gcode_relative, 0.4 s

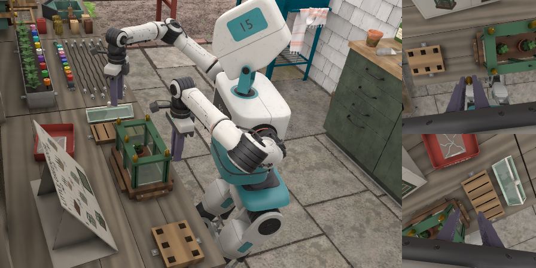R 506 -208 213, 0 1 -100, -44 -90 -1, 45. L 342 164 218, 0 0 -100, 17 -99 0, 17. Base. Camera 614 1206 1079, -26 -77 -58, -96 24 11

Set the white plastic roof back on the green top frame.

T1 G91 G1 X8.8 Y-89.9 Z-3.4 A0.2 B-0.3 C-16.2 S45.0
T2 G91 G1 X12.8 Y-82.0 Z-1.4 A0.0 B0.0 C0.0 S0.0
